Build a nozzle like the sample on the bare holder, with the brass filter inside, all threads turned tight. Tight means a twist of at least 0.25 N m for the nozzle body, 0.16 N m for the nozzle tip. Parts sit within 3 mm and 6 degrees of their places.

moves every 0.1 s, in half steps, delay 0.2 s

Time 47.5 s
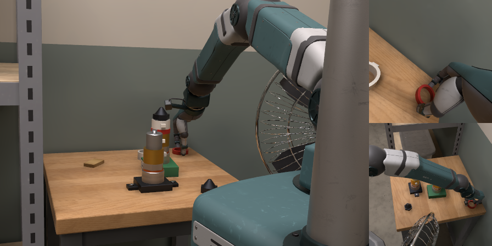C510 R500579572500600500474500597028t515517625i515576626m506543574e532488468

Rt501517497i502485497m500500497
Rm500500497
R500496500m500500497
R500474500t501516498m500500497
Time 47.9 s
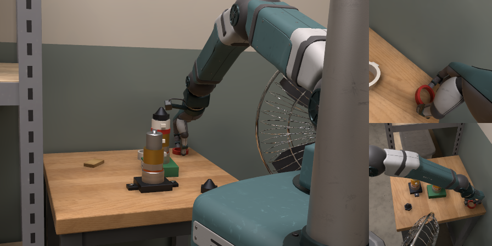C510 R500579572500600500474500597027t515516624i515573625m506543569e532488468

R500446496
R497418481500498500500i501484497m500500497
R492402463
R488404443500496500500
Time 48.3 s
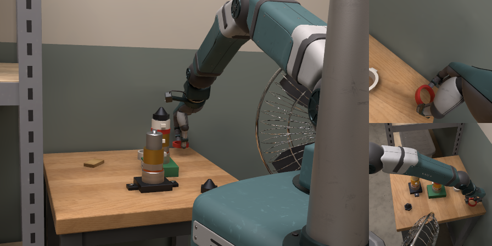C510 R500569571500600500474500596027t515517624i515573625m506544566e533481466

R486412426500494500500m500501498
R484420416499494498500
R483424410497492499500
R481430406497492499500
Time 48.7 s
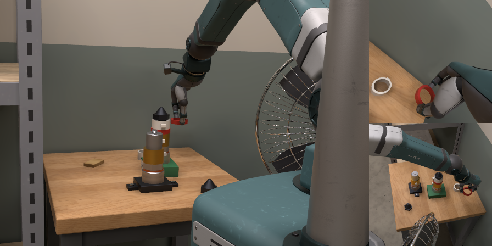C510 R497550556500600501470499595027t515517624i514573625m506544563e534462453

R480434405498492501500
R477446399498490501500
R475460391497488499500
R475480387497488499500
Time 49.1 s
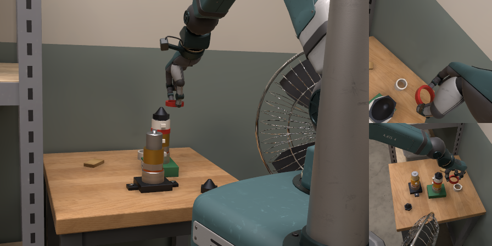C510 R494538539499600501465499594027t515517624i514573625m506545563e535450440

R474496385500486500500
R474510385500486500500
R473520388497484499500
R475534396497486499500
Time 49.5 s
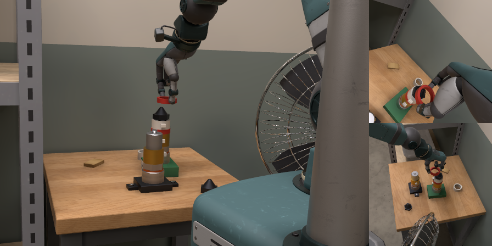C510 R489534516500600501456499590027t515517624i514573625m506545563e538440423

R477546408498486501500
R486548442
R492542475
R495526494497498499500
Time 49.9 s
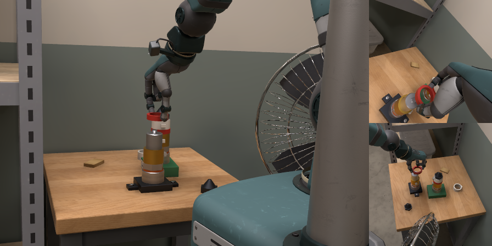C510 R485542496500600501448499585027t515517624i514573625m506545563e540436413

hold
hold
R500500500
R500502500
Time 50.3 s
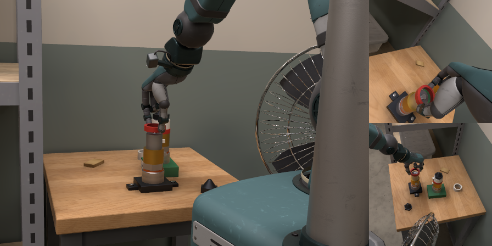C510 R484546494500600500447500585027t515517624i514573625m506545563e539437414

R500510500
R500518500
R500524500t500516497
R500528500
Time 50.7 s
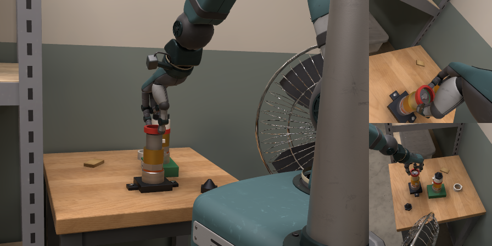C510 R484548494500600500447500585027t515517624i514573625m506545563e538438415

R500534500
R500536500
R500526500
hold
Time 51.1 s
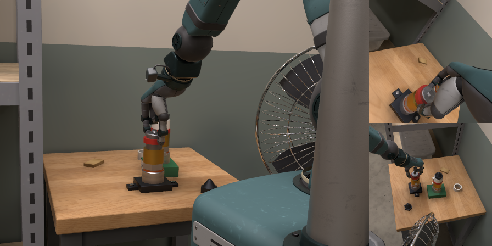C510 R484554494500600500447500585027t515517624i514573625m506545563e536439418

hold
hold
hold
R500498500t500508499i502492499
Rt500501500i500499500
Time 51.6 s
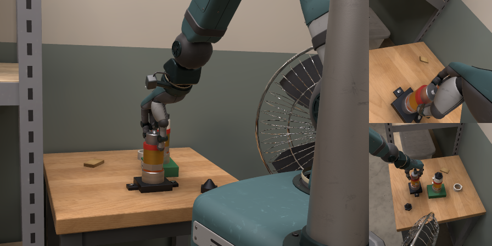C510 R484556494500600500447500585027t515517624i514573625m506545563e535440420

Rt500498500i500502500
R501496502t500496500i499504500
R501476502t500490500i500512500m500499503
R499456503i500512500m500499506
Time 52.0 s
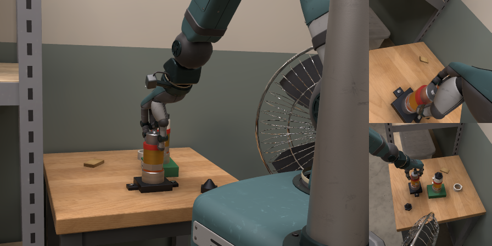C510 R484556494500600500447500585030t515515624i514575626m506545563e535440420

R498450514500502500500t500496500i501507500m500500506
R497460524m500500506
R497478520500502500500m500500506
hold
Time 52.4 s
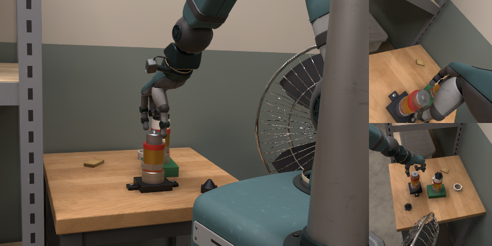C510 R484548496500600500448500585043t515507624i515586626m506544569e537438416

R501498502
hold
hold
Rt500498500i501503500m500500504
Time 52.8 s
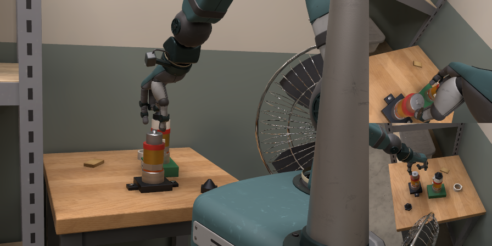C510 R484546498500600500448500585043t515507624i515586626m506544574e538438416

Rt500492501i502509501m499503521
Rt500485500i504514500m498525543
Rt500484499i505513499m498548544
Rt501489498i504510498m499557528
